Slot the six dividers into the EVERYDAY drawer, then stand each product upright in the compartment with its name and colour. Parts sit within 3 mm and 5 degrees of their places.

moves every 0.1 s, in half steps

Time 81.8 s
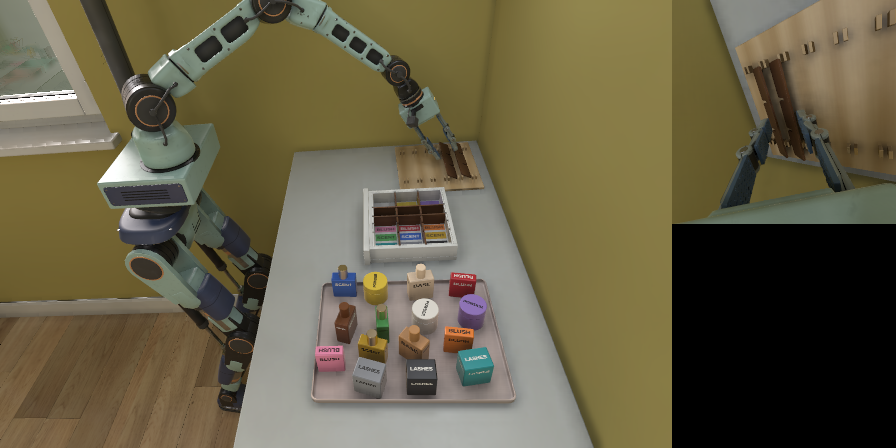C541 R561675533550587498413550504043e454564526

R514526499
R508516499
R502504500
hold
hold
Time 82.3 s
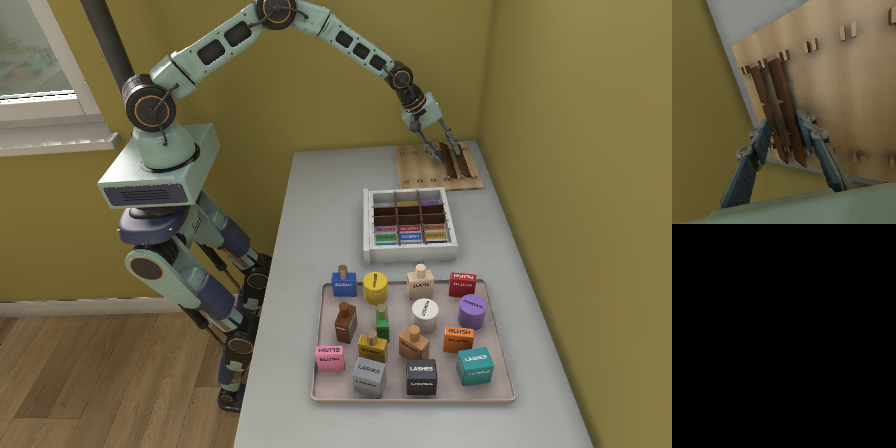C541 R562678533550587498414550504043e455567526

R500500500500500500460
R500500500500500500460
R500500500500500500460
hold
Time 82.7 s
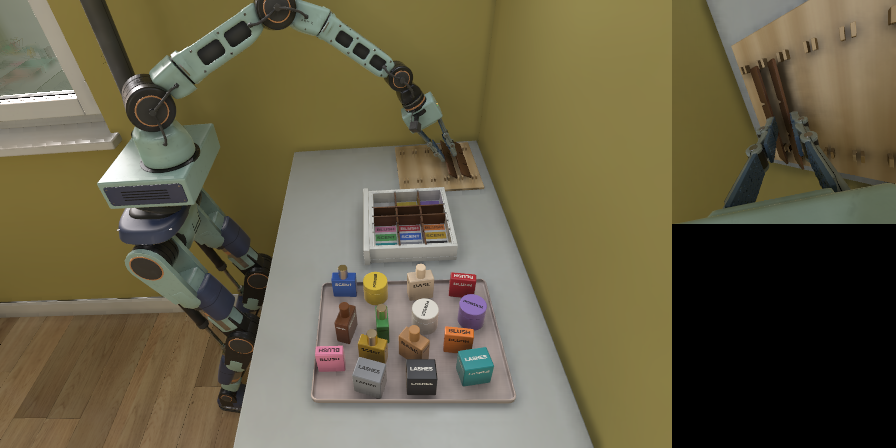C541 R562678533550587498414550504016e455567526

hold
hold
hold
hold
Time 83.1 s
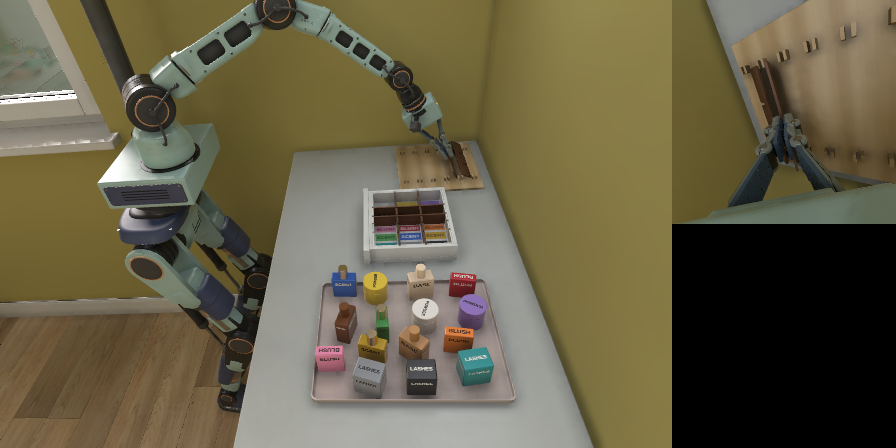C541 R562678533550586499414550504003e455567526

R498496500
R496494501
R494488501
R492480499
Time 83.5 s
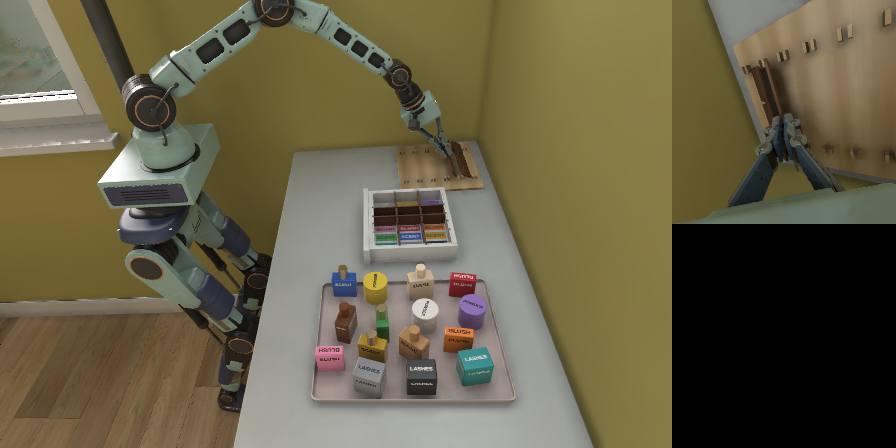C541 R561676533550586499414550504003e455566526

R491462496500496502500e492466479
R491448485501488504500
R479448453500474510500
R463458421499460516500
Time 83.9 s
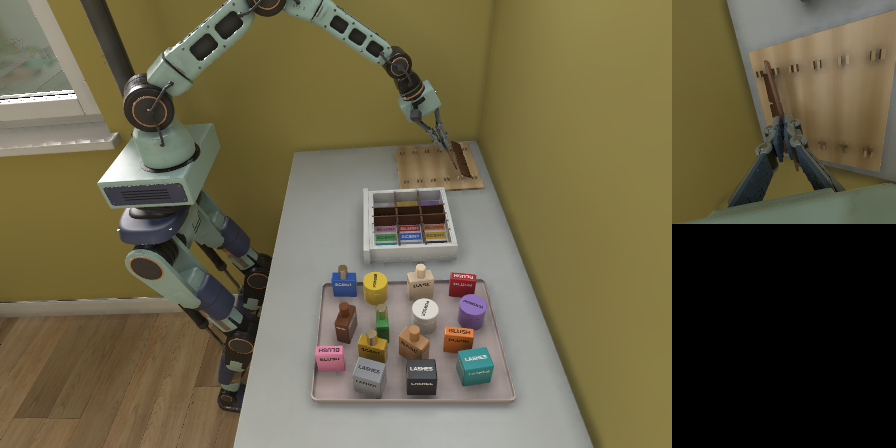C541 R557666526546589504412546491003e453556517

R456474406499448518500
R453490401497440519500
R453500401493436520500
R453502401489434520500
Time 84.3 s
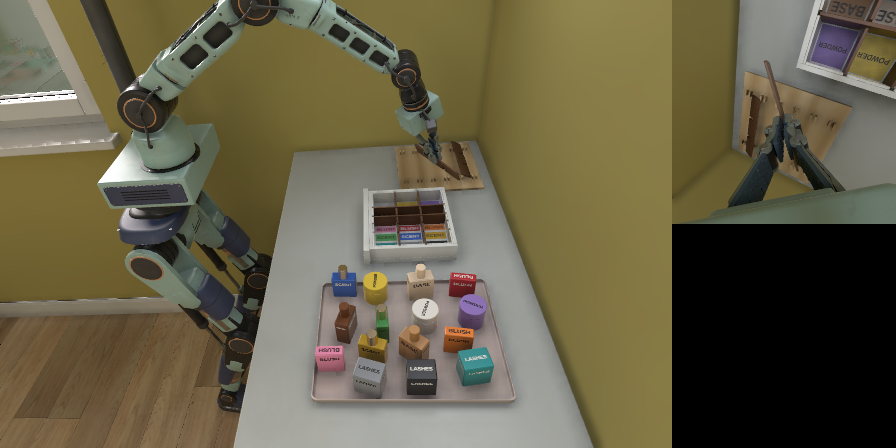C541 R547664505528594517419533451003e453550488

R453502397486428521500
R452502393483426519500
R449504389481428516500
R449504387480430514500
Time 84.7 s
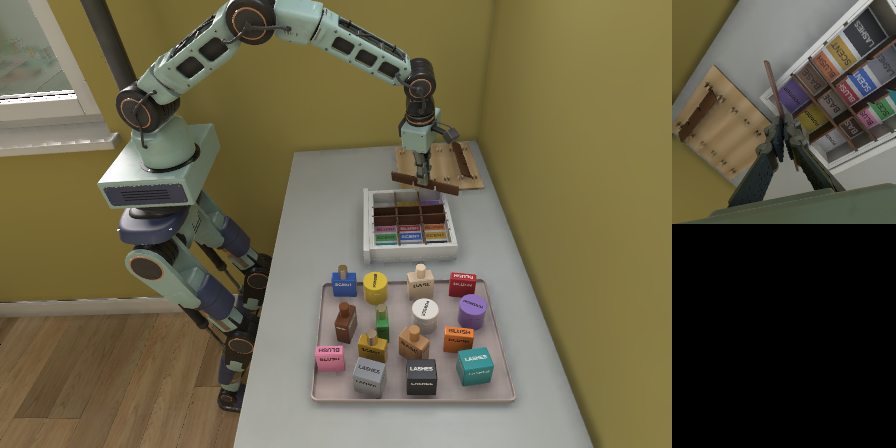C541 R536664481507599513455515412003e453554473

R448504383479434510500
R451502389481442506500
R459500412484460503500
R470500436488476502500
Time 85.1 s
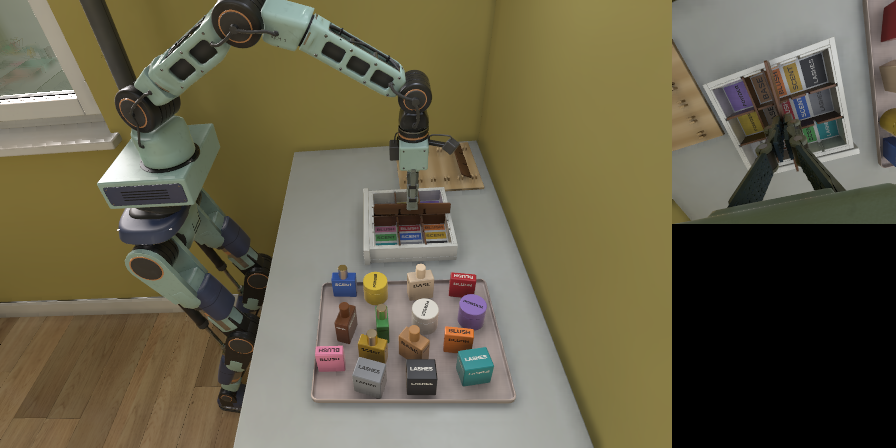C541 R527665459501600502491502400003e450552465

R486500468494488501500
R496500491
R500502500
hold
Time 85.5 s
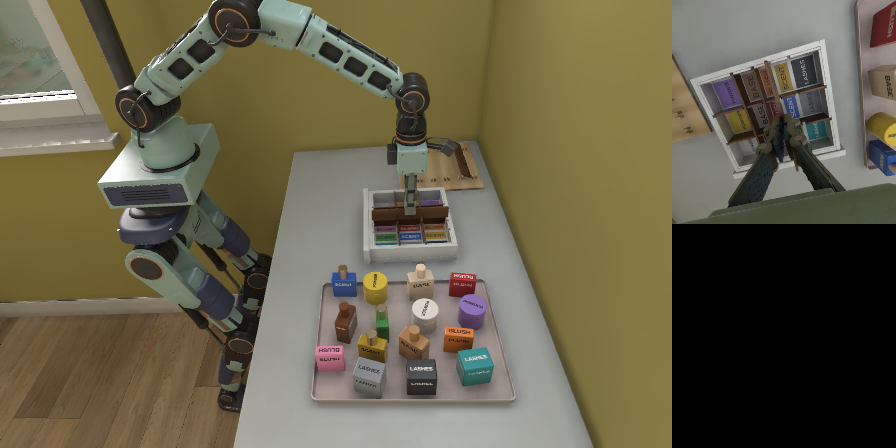C541 R526665457500600501494501400003e449552464

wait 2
R500502500
R502506500
R502510500
R500512500
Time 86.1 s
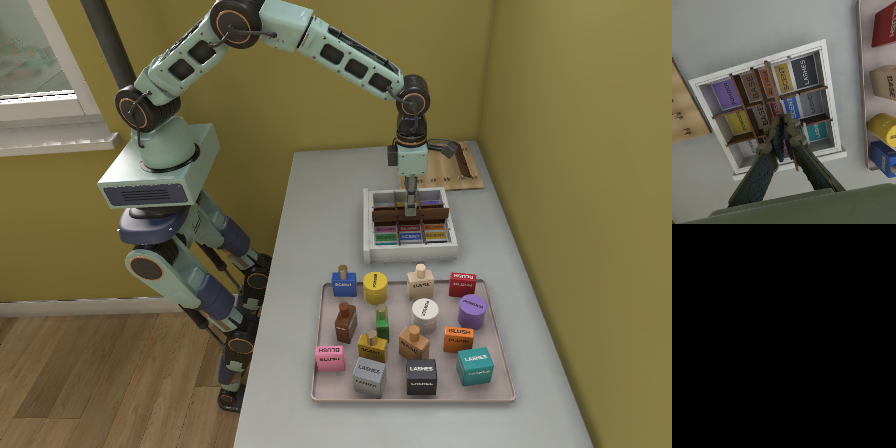C541 R526666457500600501494501400003e449553464

R500510500
R500510500
R500512500
R500512500
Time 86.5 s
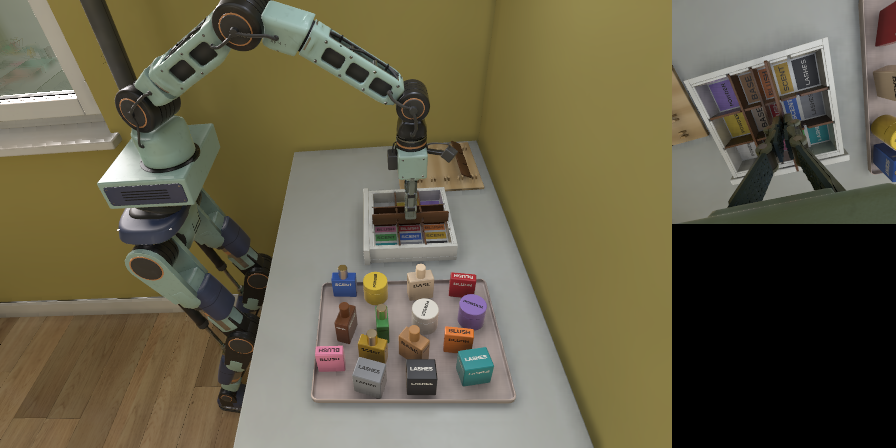C541 R526668457501600501494501400003e450554464

R500510500
R500510500
R500512500
R500512500
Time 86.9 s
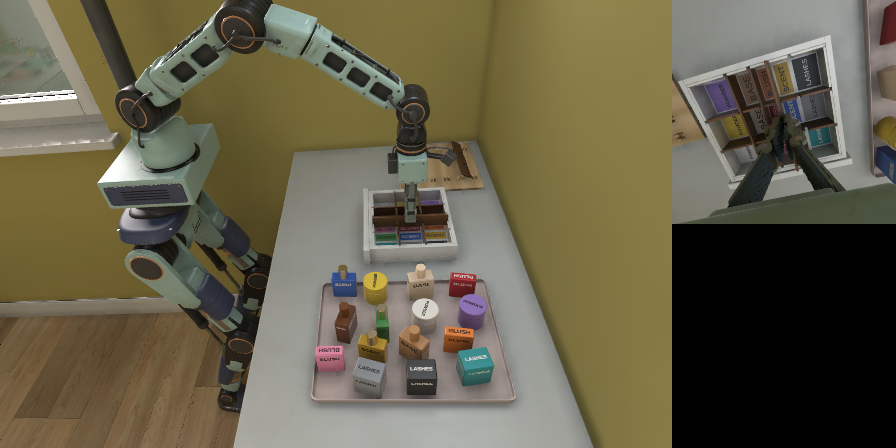C541 R526671457500600501494501400003e451555464

R500512500e502510489
R500510500e502510489
R500510500502500500500e503506495
R500510500
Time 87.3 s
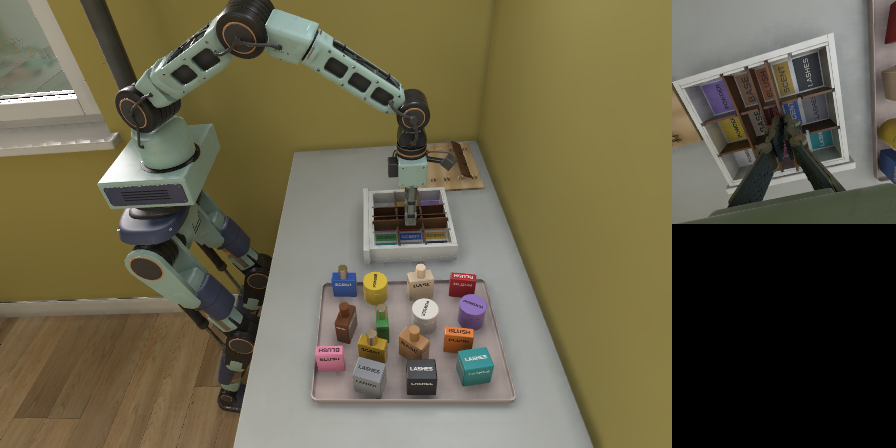C541 R526673457500600501494501400003e451556462

R500512500
R500512500
R500508500
hold
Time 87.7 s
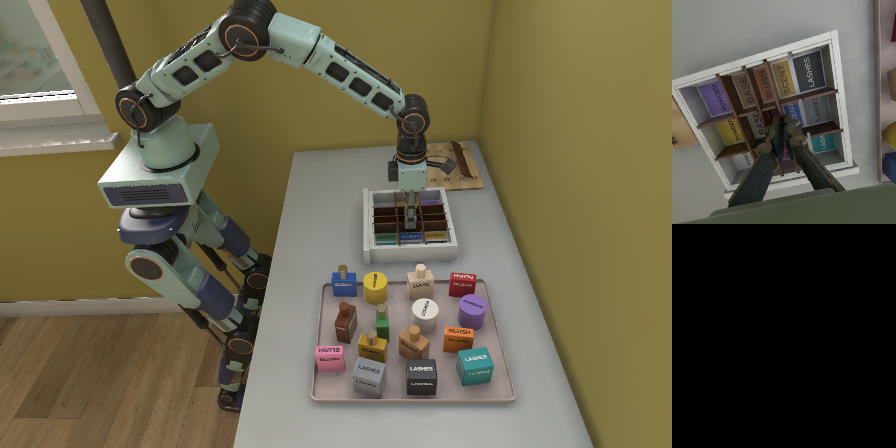C541 R526676457500600501494501400003e452558462

hold
R500500500500500500510
R500500500500500500508
hold
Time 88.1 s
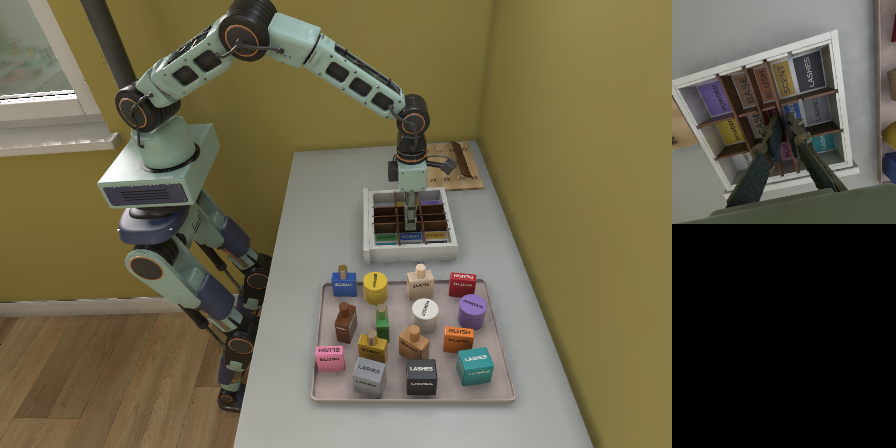C541 R526676457500600501494501400014e452558462

hold
R500486500
R500462502500502500500
R507448515502508500500
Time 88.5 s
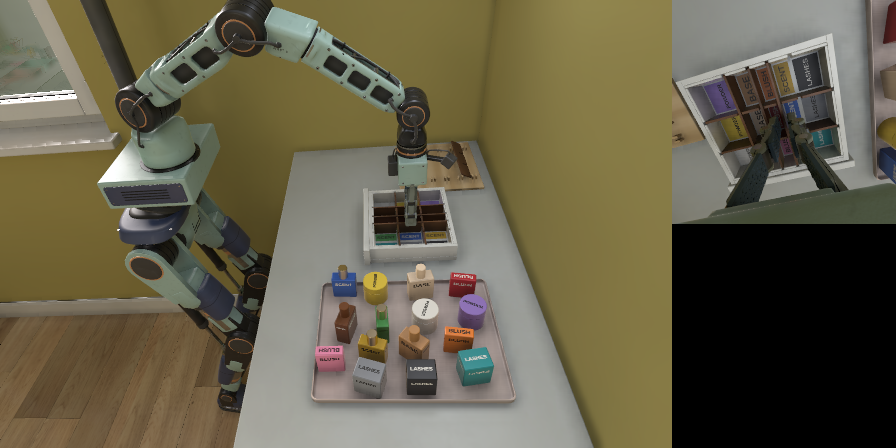C541 R526670457501600501492501400014e451556463

R517450538506520499500
R532464565512534498529
R545482591516546497500
R549496603517556495500
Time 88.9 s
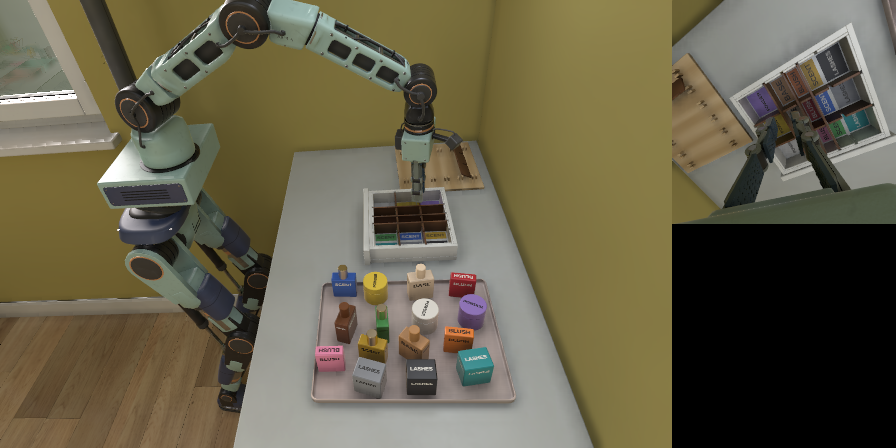C541 R534664473504599510465511407032e452554468

R552502604519564490500
R551502602520568486500
R550502596517568485500
R548502597515568483500
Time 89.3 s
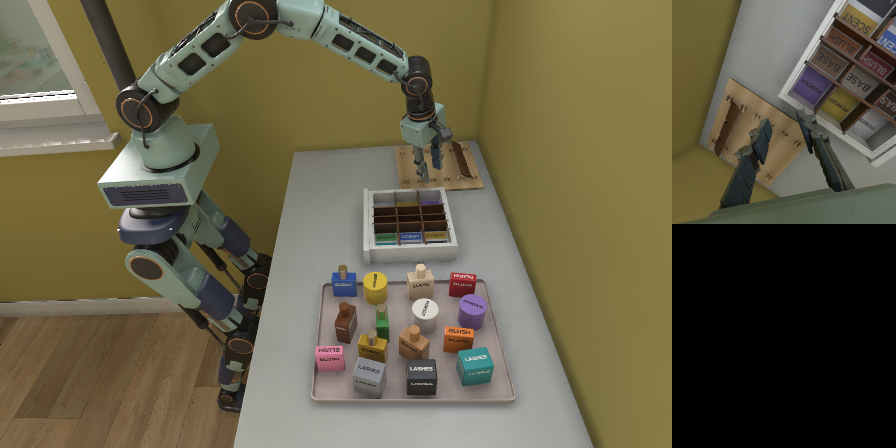C541 R545664495521596517426527439043e454553478

R548500595513566481500
R545500589511560482500
R545502587507556482500
R547502587505554483500
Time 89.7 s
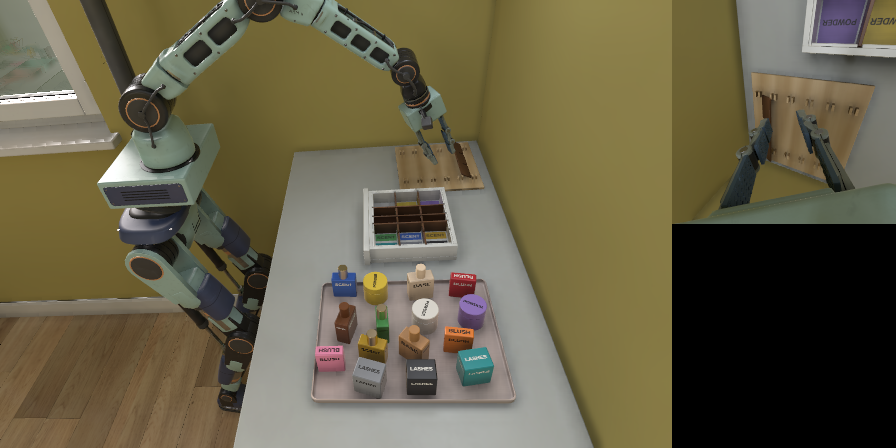C541 R555665515540591510411541479043e454552497

R548502595503552481500
R544500585501542486500
R532500565498526490500
R521500539499514494500
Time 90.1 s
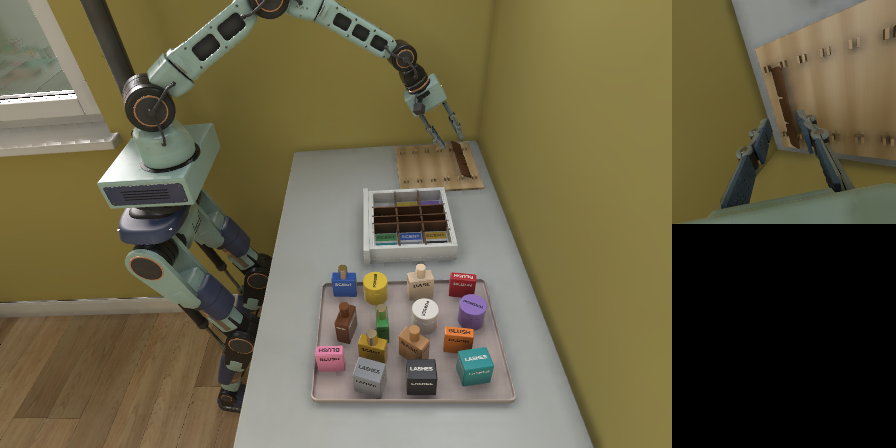C541 R563665532549587499413549503043e453560521

R509500517499506496500
hold
hold
hold
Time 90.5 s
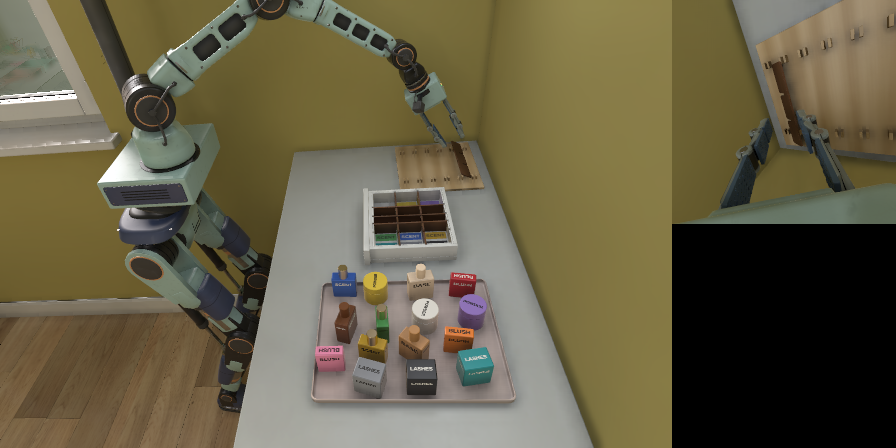C541 R564665533550587498414550505043e453561524

R514526499
R526550499
R528556499
R524540498502498500500
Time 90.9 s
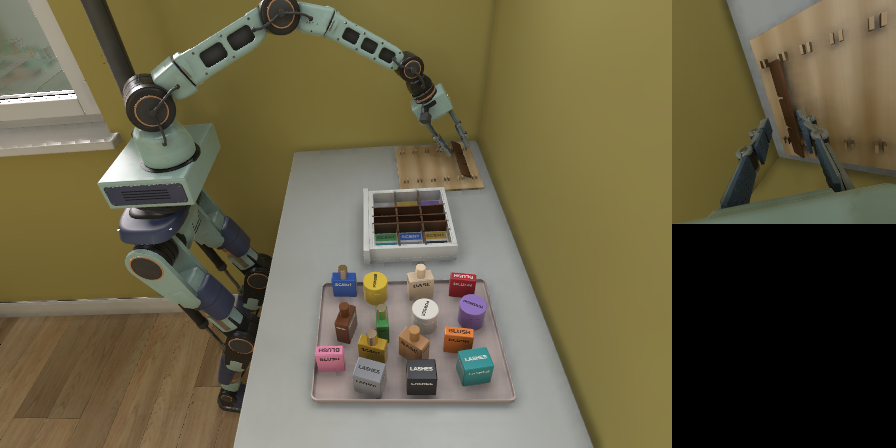C541 R569674533550587498413550504043e457570524

R518530499
R516526497
R508514501
hold
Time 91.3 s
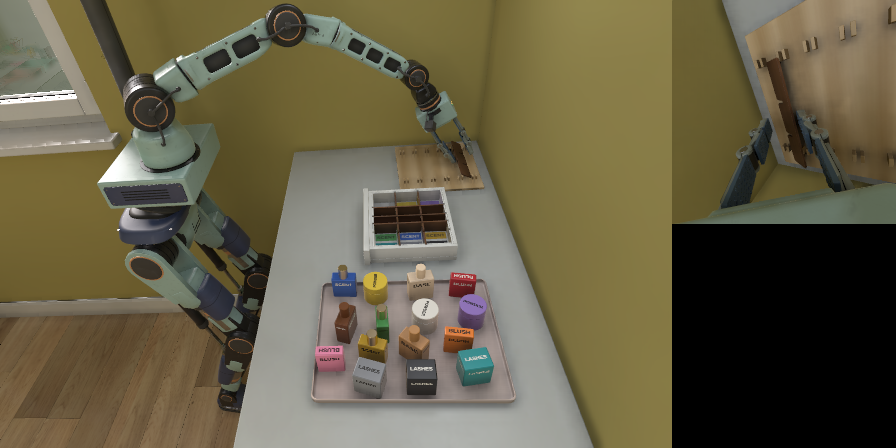C541 R572678533550587499413550504043e460576522

hold
hold
R500500500500500500460
R500500500500500500460
R500500500500500500460
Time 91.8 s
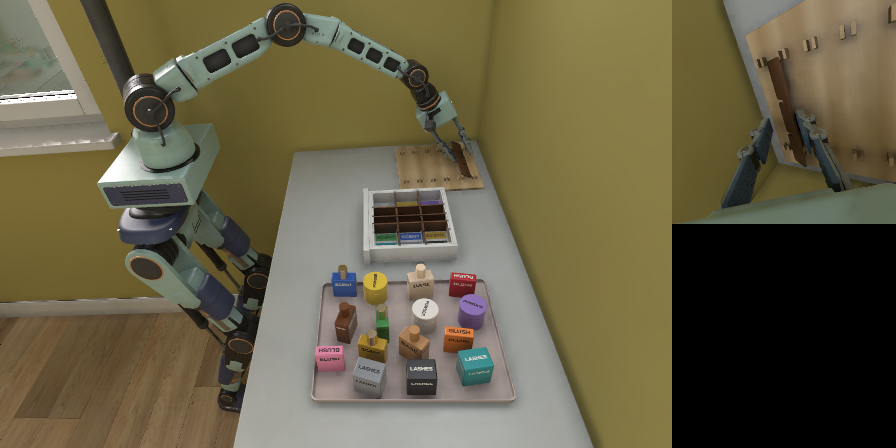C541 R572678533550587499413550504036e460576522

R500500500500500500464
hold
hold
hold
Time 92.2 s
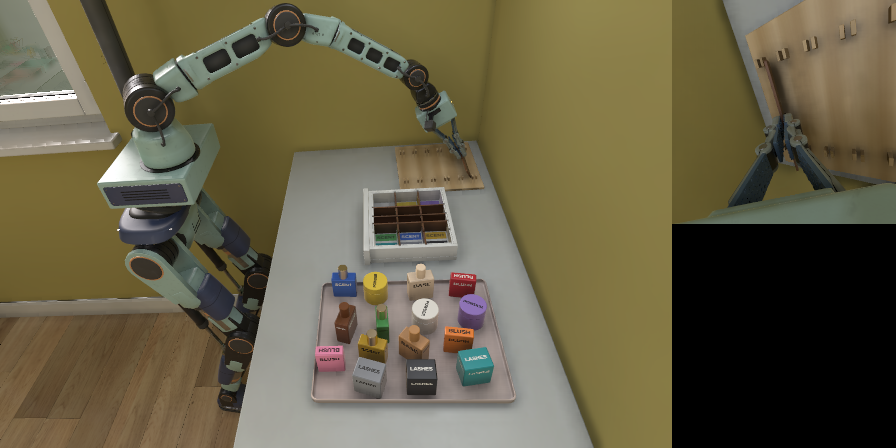C541 R572678533550587499413550504003e460576522

hold
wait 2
R498496500
R496494501
R494488501
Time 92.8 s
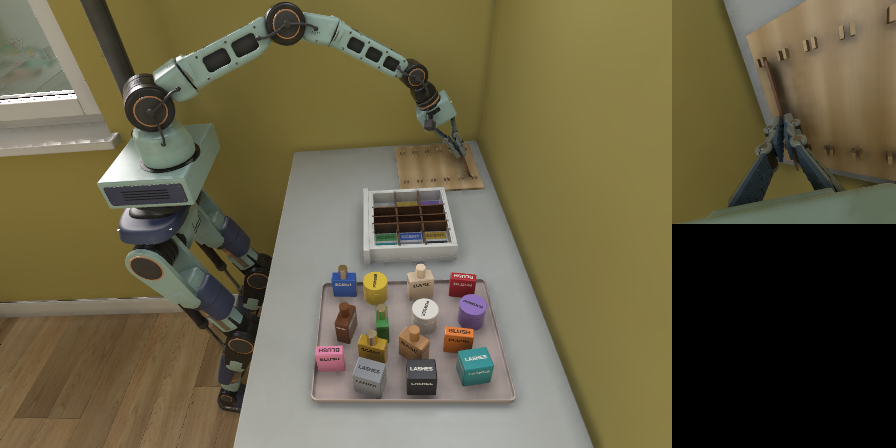C541 R571677533550587499413550504003e460575523

R492480499
R491464496500498500500
R490452488498492502500
R478450459499480508500
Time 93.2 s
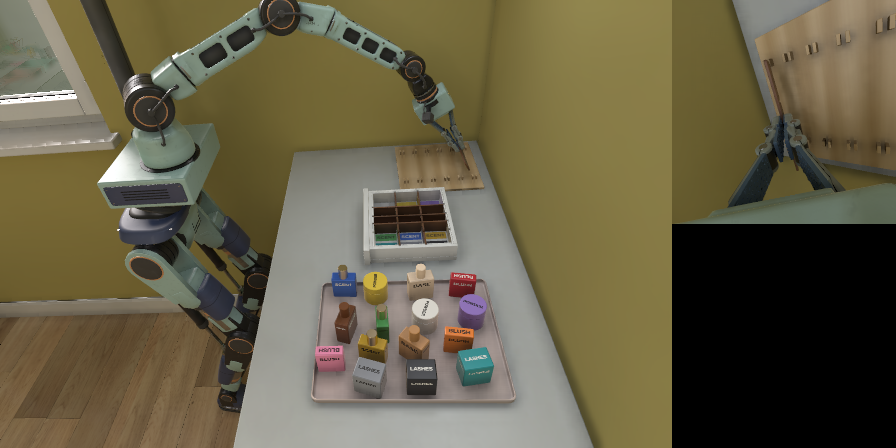C541 R569670532550587500413550502003e458568521

R463456432500468512500e500434398
R453474411499456514500
R447488402497448517500
R445498400495444519500
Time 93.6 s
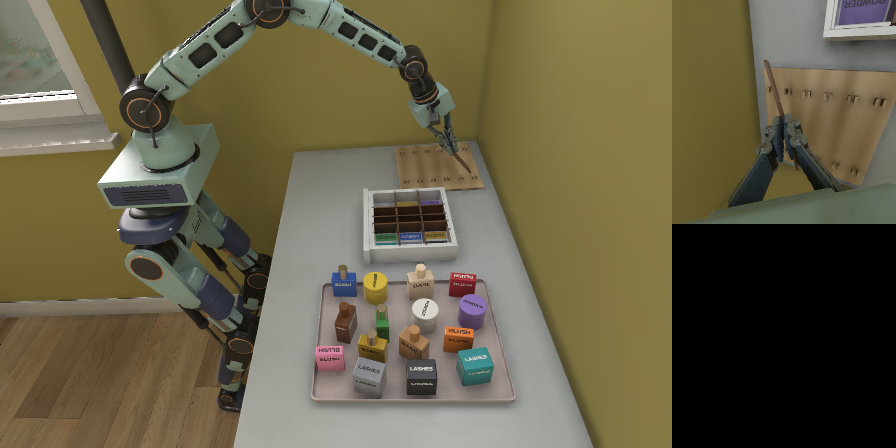C541 R560664514539591512413541474003e457556498

R444502396492440522500
R444502396489436520500
R444504394487434519500
R442504393485434517500
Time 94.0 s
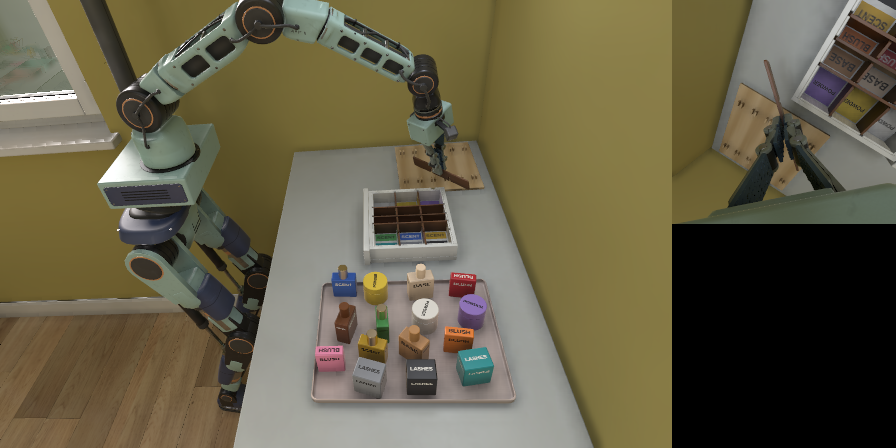C541 R548664492519597518430526433003e456557478

R441502391483434515500
R443502390480436512500
R443502390479440510500
R444502394483448507500
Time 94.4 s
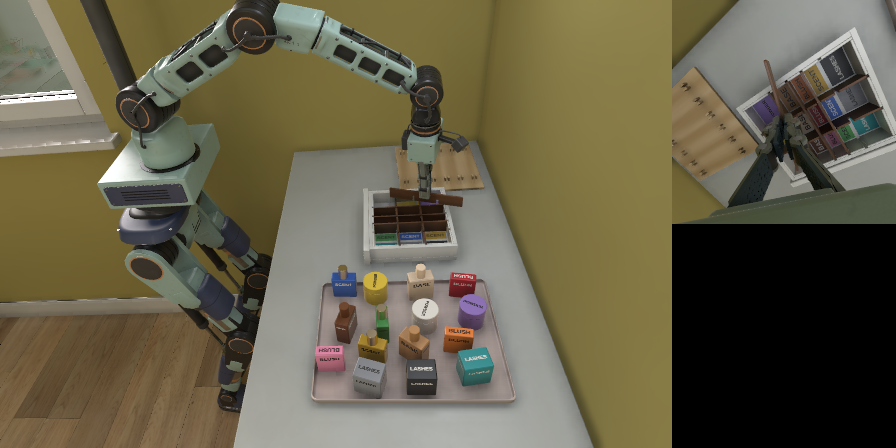C541 R535665468504600509468510406003e454557468

R447500398485456505500
R457500419488468502500
R471500444492482501500
R487502472496492501500
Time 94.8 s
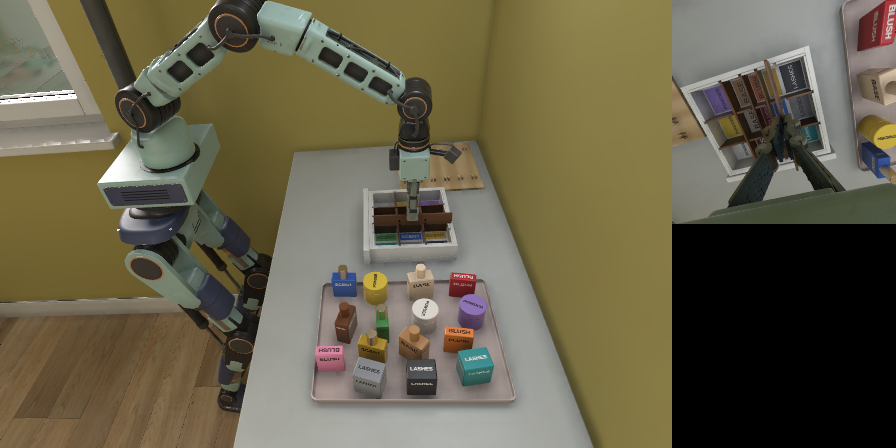C541 R526665450500600501493501400003e449553462

hold
R500498500498500500500
hold
R500500502
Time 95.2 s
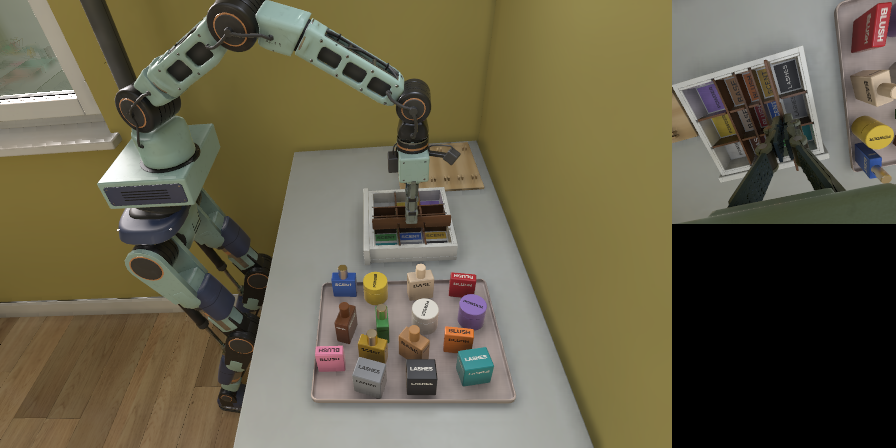C541 R525665449500600500494500400003e449553462

R500506502
R500510502
R500512500
R500512500
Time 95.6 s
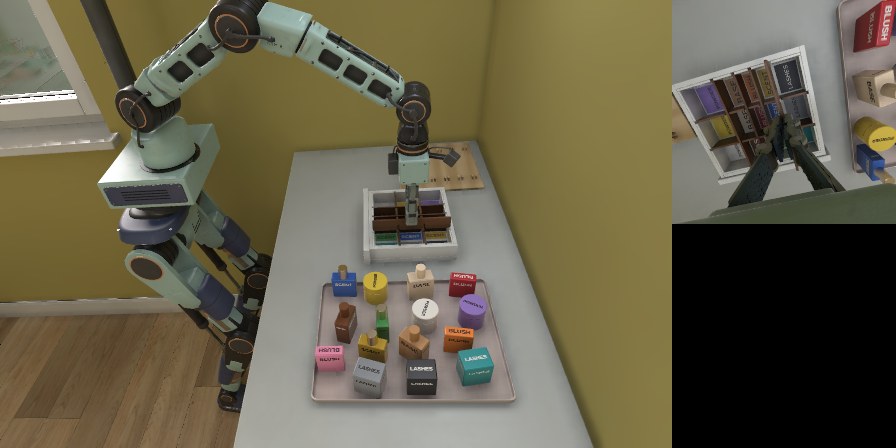C541 R525666449500600500494500400003e449554462

R500510500
R500510500
R500512500
R500512500
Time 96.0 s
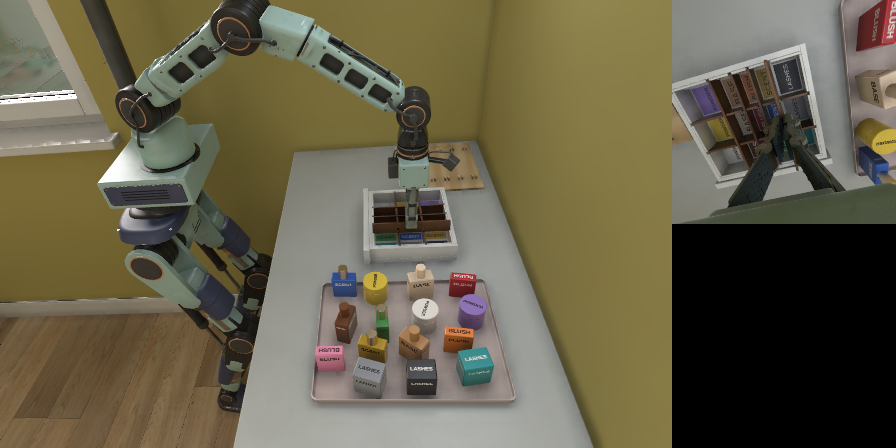C541 R525669449500600500494500400003e450555461

R500510500
R500510500
R500512500
R500512500
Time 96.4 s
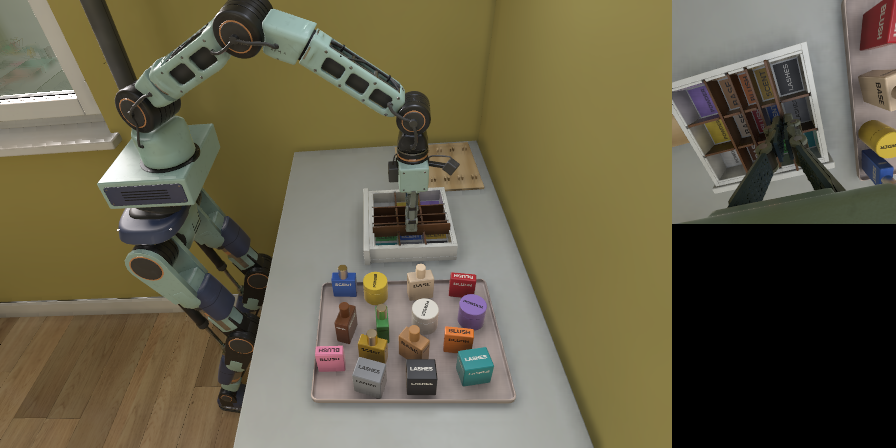C541 R525671449500600500494500400003e451556461

R500512500
R500512500
R500512500
R500510500
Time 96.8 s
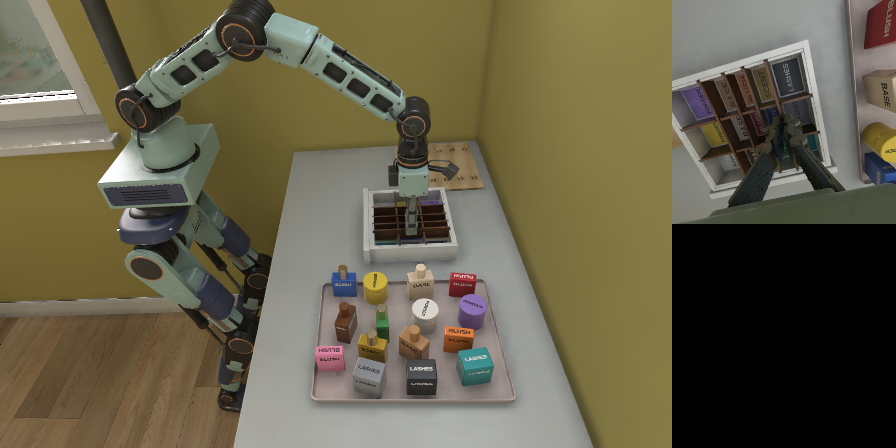C541 R525674449500600500494500400003e451557461

R500510500
R500510500
hold
hold
